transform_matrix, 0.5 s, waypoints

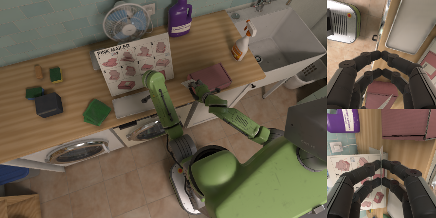R 506 -20 1077, 79 0 -61, -61 0 -79, 0, tips 18 -6 146, 18 5 147, -18 5 146, -18 -7 146. L 502 175 1060, 3 -15 -99, 98 19 0, 0, tips 19 5 146, 18 -8 146, -18 -5 146, -18 8 146. Base. Camera 106 341 2021, 33 -16 -93, -38 -93 2
right matrix: -0.004 -0.612 0.791 0.506 -1.000 0.002 -0.004 -0.020 0.002 -0.791 -0.612 1.077; gripper: 0.000; thumb: 0.018 -0.006 0.146; index: 0.018 0.005 0.147; middle: -0.018 0.005 0.146; ring: -0.018 -0.007 0.146
left matrix: -0.191 0.981 0.030 0.502 0.969 0.194 -0.151 0.175 -0.154 0.001 -0.988 1.060; gripper: 0.000; thumb: 0.019 0.005 0.146; index: 0.018 -0.008 0.146; middle: -0.018 -0.005 0.146; ring: -0.018 0.008 0.146
base: 0.000 0.000 0.000

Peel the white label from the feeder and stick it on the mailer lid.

right matrix: -0.005 -0.612 0.791 0.506 -1.000 0.001 -0.005 -0.020 0.003 -0.791 -0.612 1.077; thumb: 0.018 0.004 0.141; index: 0.018 -0.008 0.140; middle: -0.017 -0.006 0.141; ring: -0.018 0.005 0.141
left matrix: -0.191 0.981 0.030 0.502 0.969 0.194 -0.152 0.175 -0.155 0.000 -0.988 1.060; thumb: 0.019 0.003 0.145; index: 0.018 -0.005 0.145; middle: -0.018 -0.001 0.145; ring: -0.018 0.005 0.144
base: -0.008 -0.110 0.008
